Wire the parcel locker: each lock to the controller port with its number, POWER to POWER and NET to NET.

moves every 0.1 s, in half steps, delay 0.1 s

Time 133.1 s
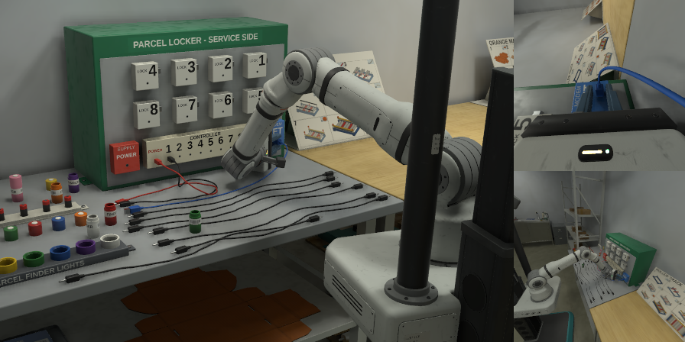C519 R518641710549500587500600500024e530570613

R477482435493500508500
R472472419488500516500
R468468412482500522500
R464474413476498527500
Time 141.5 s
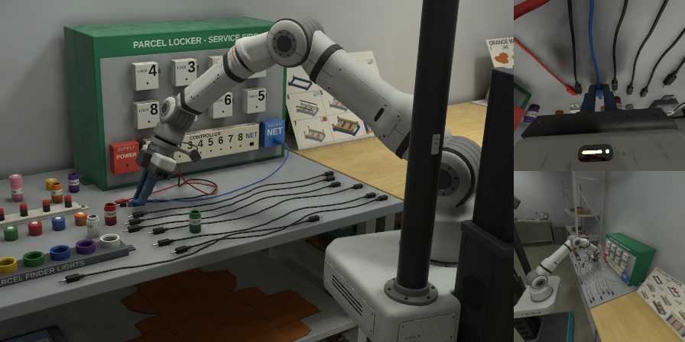C519 R433650619462590481547501412014e524546587

R575446549524538477500
R582456554525542476500
R584466558527546475500
R583474561529548479500
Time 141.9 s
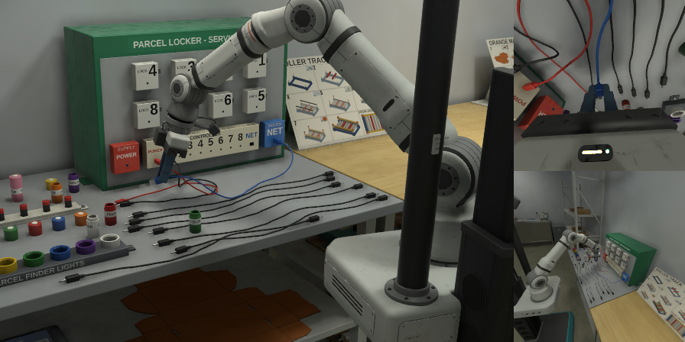C519 R449640630474597505523511403014e532535582

R583478561530548480500
R582482559531548482500
R581486560535548485500
R581490560539546487500
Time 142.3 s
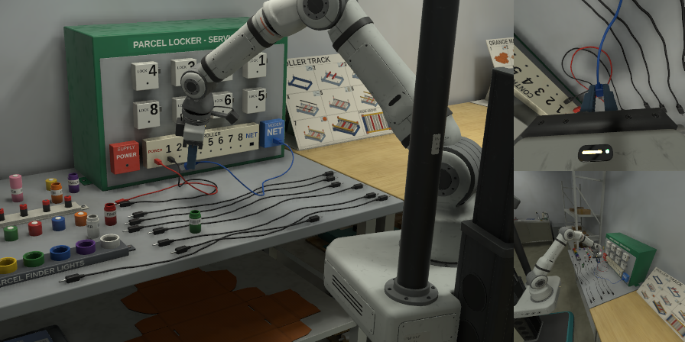C519 R465636643493595532492531405014e536530580

R578492559540542489500
R574496557541538488500
R570498557544534488500
R566500554548530486500
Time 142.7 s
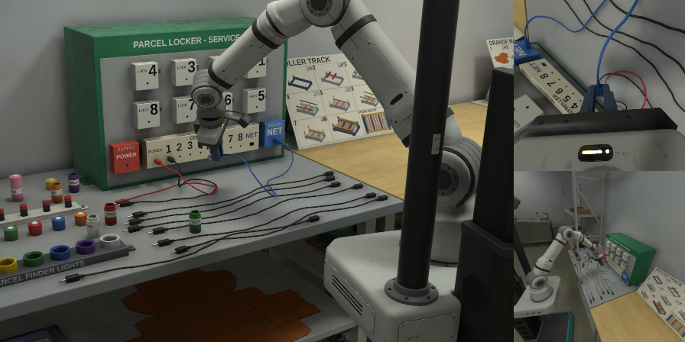C519 R481634655513582556470557424014e535530580

R561500555548526486500
R559504554547522482500
R557504555546518480500
R552506555544516477500
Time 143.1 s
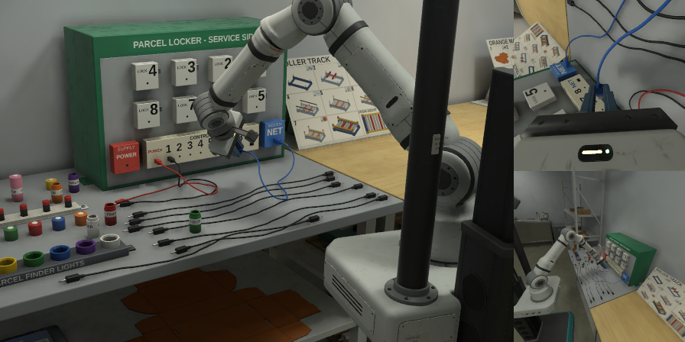C519 R494635666532557576467582453014e530537584

R549506557543512475500
R546510559541508472500
R544512560537506467500
R532514560532504468500
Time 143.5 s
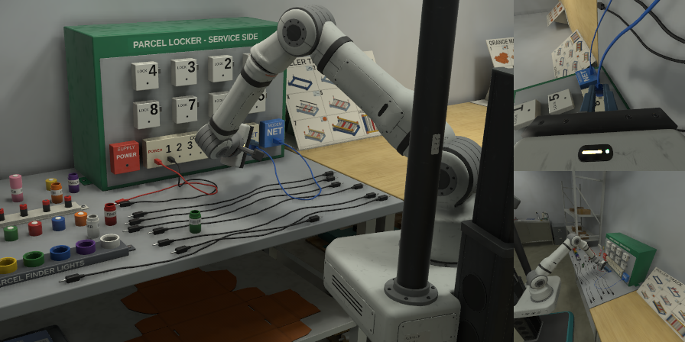C519 R504636679545525586480596482014e524551594

R520518560525502472500
R509518552518500478500
R500516544511500487500
R494512529
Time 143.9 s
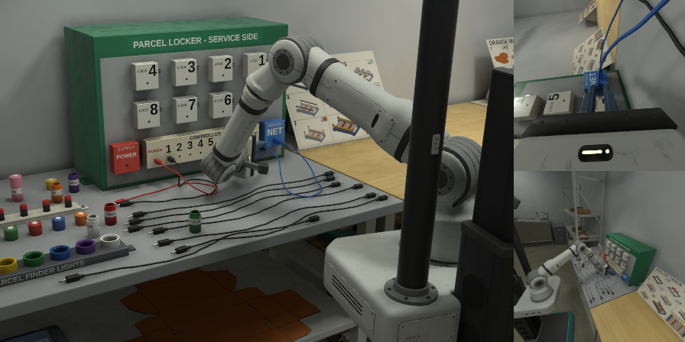C519 R507640691549502587498600499014e522566602

R495506512501500497500
hold
hold
hold
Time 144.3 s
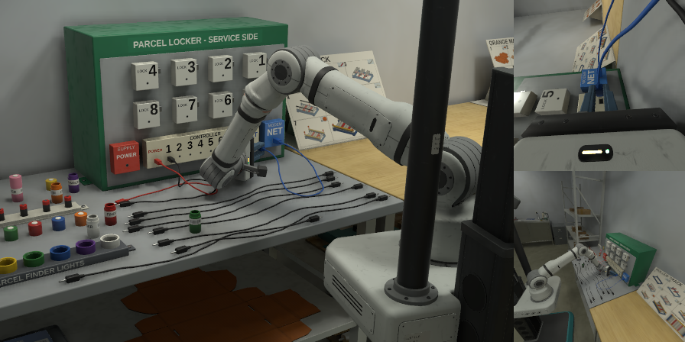C519 R506641693549500587500600500014e522568603

R494500510
R488500519498498501500
R487500521
R490498515
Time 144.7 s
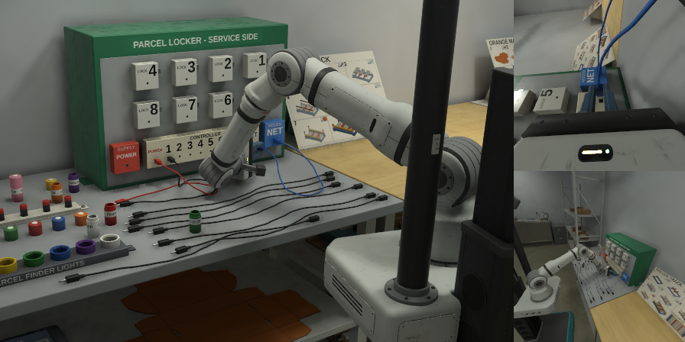C519 R505641696549501587500600499014e522570604

R493498511
R493500508
R497500506
R498500504
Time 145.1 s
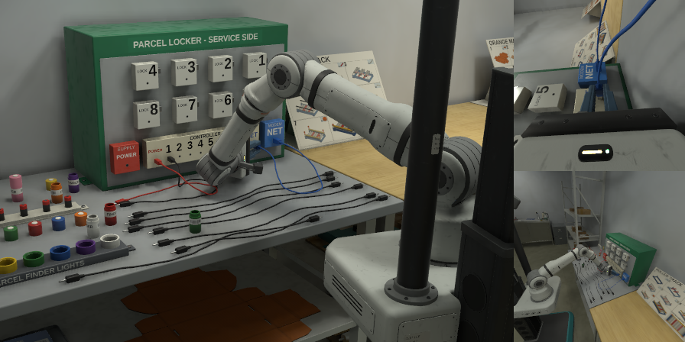C519 R503641698549501587500600499014e521571605

hold
hold
R495500507
R492500514
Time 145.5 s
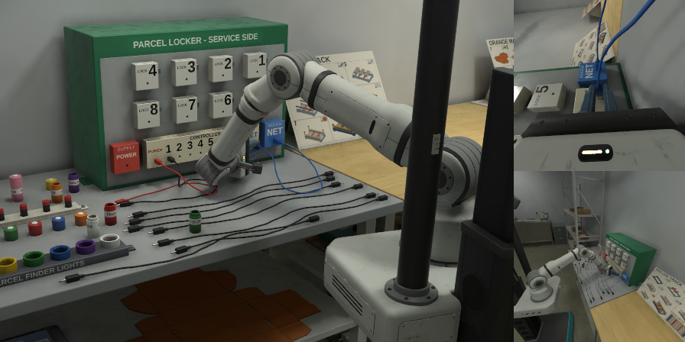C519 R503641698549501587500600499014e521572605

R489500518
R489500518
R489500518
hold
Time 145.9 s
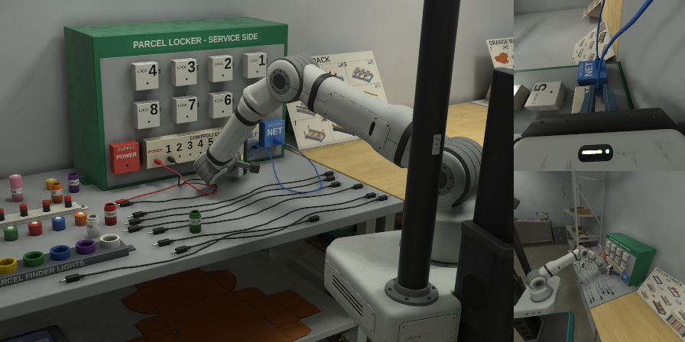C519 R502641700550501587500600499014e521574605

hold
R492500514
R490500515
R495500507
R502500499
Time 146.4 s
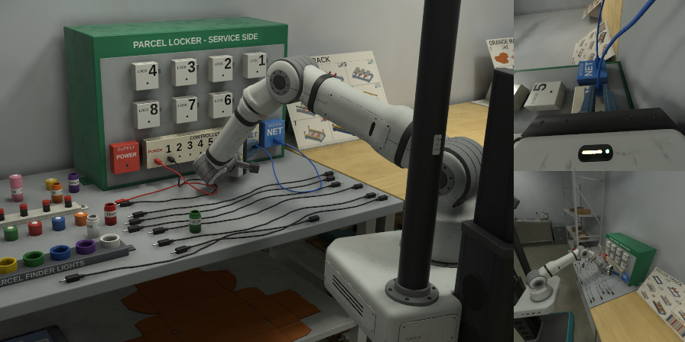C519 R502641700550501587500600499014e521574605

R502500496
hold
hold
R500498500500500500500
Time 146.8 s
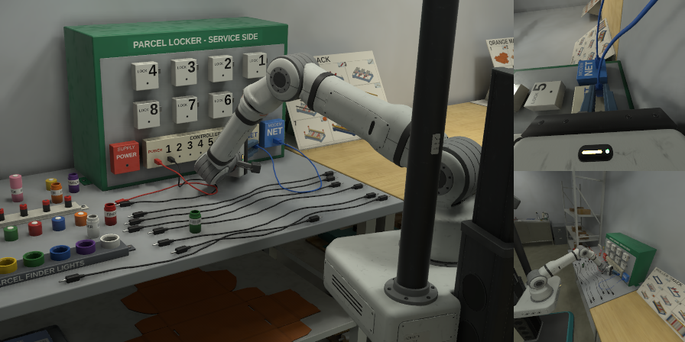C519 R502641700548500588500600499014e521572605

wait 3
R502498499500500500510
R502498499500500500507
hold
hold
R499500498
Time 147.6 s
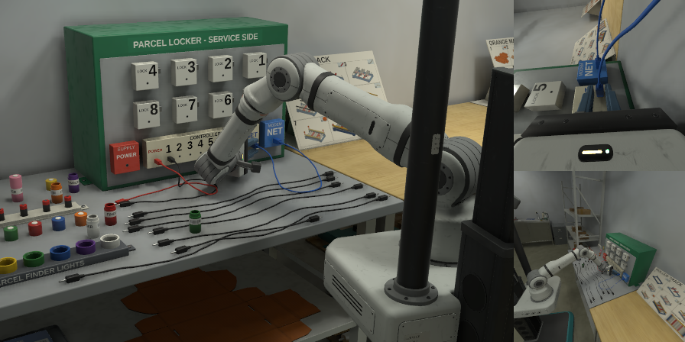C519 R502641700548501588500600499021e521572605

R494498481
R488492459499502503500
R498478441496510509500
R521464432491520517500
